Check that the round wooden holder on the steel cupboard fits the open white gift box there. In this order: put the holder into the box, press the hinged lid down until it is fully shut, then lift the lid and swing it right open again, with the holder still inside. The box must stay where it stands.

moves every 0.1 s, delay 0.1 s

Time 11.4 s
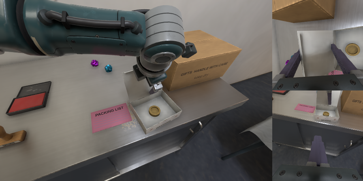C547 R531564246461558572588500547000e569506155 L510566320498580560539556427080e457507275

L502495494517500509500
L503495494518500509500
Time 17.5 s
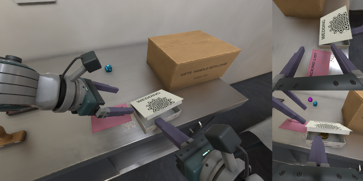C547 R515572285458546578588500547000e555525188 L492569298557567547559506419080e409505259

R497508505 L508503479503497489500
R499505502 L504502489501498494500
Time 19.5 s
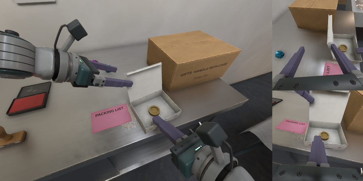C547 R515574288458545579588500547000e556524192 L489559318565557550562500421080e407499263

L491512516
L495508508
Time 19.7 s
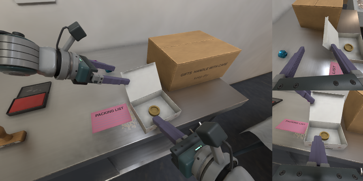C547 R515574288458545579588500547000e556524192 L486562323565557550562500421080e409498265

hold
L500501500
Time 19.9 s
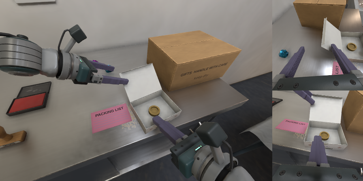C547 R515574288458545579588500547000e556524192 L486562324565557550562500421080e409498266

hold
hold
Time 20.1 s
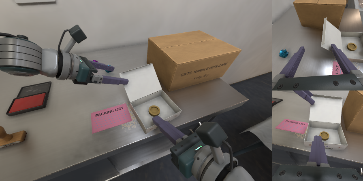C547 R515574288458545579588500547000e556524192 L486562324565557550562500421080e409498266

hold
R500494496499500500540 L498490492
R502484492499500500540 L495478485
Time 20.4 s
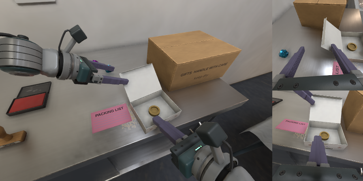C547 R515574288458545579588500547000e556524192 L486562324565557550562500421080e409498266

R508475482500500500540 L488463481
R516473471500500499540 L485456483
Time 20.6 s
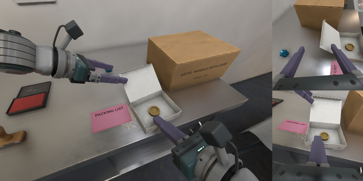C547 R515570286458545579588500547000e555525186 L485557320564558551562500421080e404493264

R520472463500500500540 L487459485
R520472463500500500536 L491469488
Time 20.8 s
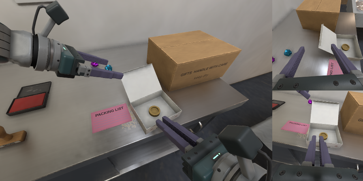C547 R518566281458545579588500547014e556524182 L482550318564558551562500422080e401489263

R516477470 L495483494
R511483478
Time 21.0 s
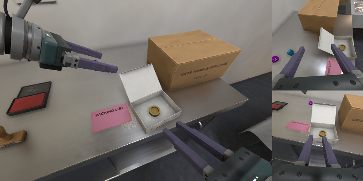C547 R522561274458546578588500547032e560521174 L480543315564558551562500421080e398482262

R505491488 L500499500
R502496496
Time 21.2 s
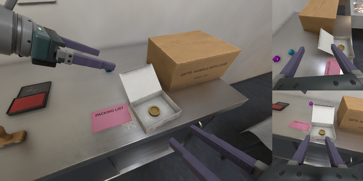C547 R524557269458546578588500547049e562518169 L479541314564558550562500421080e397480262

hold
hold
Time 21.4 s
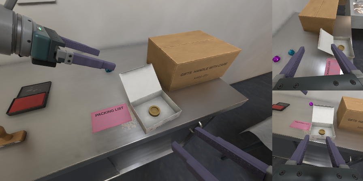C547 R525556268458546578588500547050e563518168 L480541314564557550562500421080e397480262

R500500500
hold
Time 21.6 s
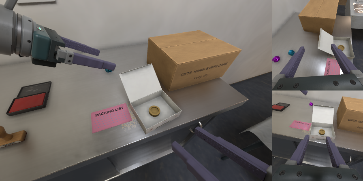C547 R525556268458545578588500547050e563518168 L480541314564557550562500421080e397480262

hold
hold
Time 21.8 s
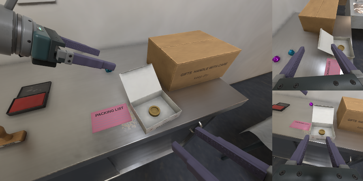C547 R525556268458545578588500547050e563517168 L480541314564557550562500421080e397480262

hold
hold
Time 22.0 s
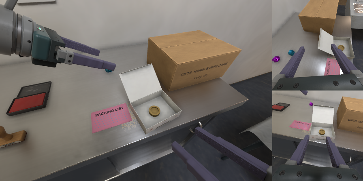C547 R525556268458545578588500547050e563517168 L480541314564557550562500421080e397480262

hold
hold
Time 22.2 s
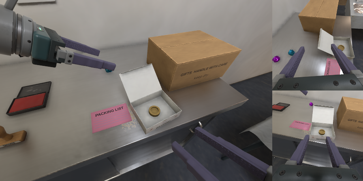C547 R525556268458545578588500547050e563517168 L480541314564557550562500421080e397480262

done
